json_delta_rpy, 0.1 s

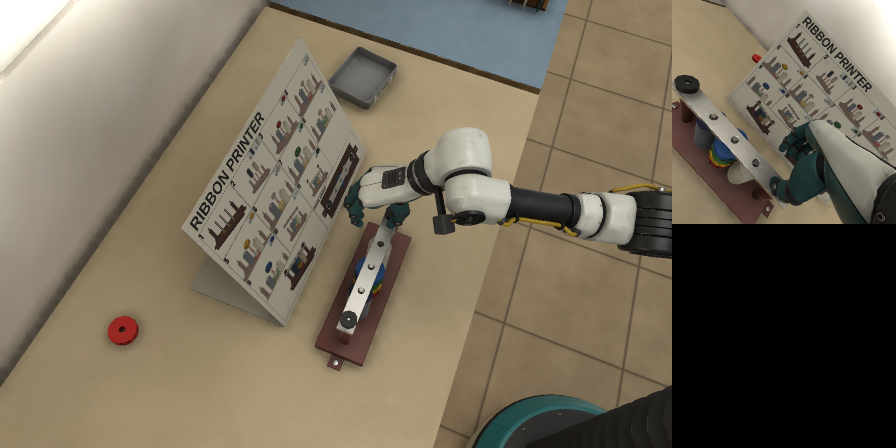R 544 -466 127, 0 0 -100, 97 -23 0, 39, tips 15 21 124, 21 76 125, 4 76 125, -12 77 122, -28 78 110. Base. Camera 698 -6 977, -9 -47 -88, -99 10 5

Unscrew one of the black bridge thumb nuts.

{"arm": {"position": {"x": -8.0, "y": -3.8, "z": 0.4}, "grip": 0.44, "thumb": {"thumb_x": -0.4, "thumb_y": -1.2, "thumb_z": -0.1}}}
